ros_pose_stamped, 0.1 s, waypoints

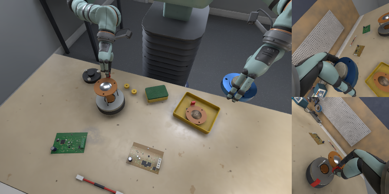R 488 -165 893, 25 4 -97, 96 16 25, 0, tips 13 31 105, 14 46 106, 5 38 53. L 514 260 1022, 1 -1 -100, -94 35 -2, 81, tips 12 9 104, 18 -89 104, 3 -87 106. Base. Camera 851 103 1353, -54 -17 -82, -32 95 2
right_pose: {position: {x: 0.4881, y: -0.1650, z: 0.8934}, orientation: {x: 0.642, y: 0.756, z: 0.096, w: 0.082}}
right_gripper: {position: 0.0000}
right_thumb: {thumb_x: 0.0126, thumb_y: 0.0307, thumb_z: 0.1046}
right_index: {index_x: 0.0138, index_y: 0.0465, index_z: 0.1058}
right_middle: {middle_x: 0.0053, middle_y: 0.0376, middle_z: 0.0530}
left_pose: {position: {x: 0.5145, y: 0.2601, z: 1.0222}, orientation: {x: -0.572, y: 0.820, z: -0.007, w: 0.004}}
left_gripper: {position: 0.0806}
left_thumb: {thumb_x: 0.0120, thumb_y: 0.0090, thumb_z: 0.1037}
left_index: {index_x: 0.0178, index_y: -0.0892, index_z: 0.1041}
left_middle: {middle_x: 0.0033, middle_y: -0.0868, middle_z: 0.1058}
base: {forward: 0.0000, left: 0.0000, turn_left: 0.000}

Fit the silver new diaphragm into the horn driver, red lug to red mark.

right_pose: {position: {x: 0.4866, y: -0.1601, z: 0.8861}, orientation: {x: 0.634, y: 0.763, z: 0.097, w: 0.078}}
right_thumb: {thumb_x: 0.0137, thumb_y: 0.0409, thumb_z: 0.1012}
right_index: {index_x: 0.0153, index_y: 0.0364, index_z: 0.1023}
left_pose: {position: {x: 0.5143, y: 0.2599, z: 1.0224}, orientation: {x: -0.572, y: 0.820, z: -0.005, w: 0.004}}
left_gripper: {position: 0.0701}
left_thumb: {thumb_x: 0.0123, thumb_y: -0.0252, thumb_z: 0.1057}
left_index: {index_x: 0.0170, index_y: -0.0670, index_z: 0.1081}
left_middle: {middle_x: 0.0039, middle_y: -0.0735, middle_z: 0.1064}
base: {forward: 0.0007, left: 0.0004, turn_left: 0.000}
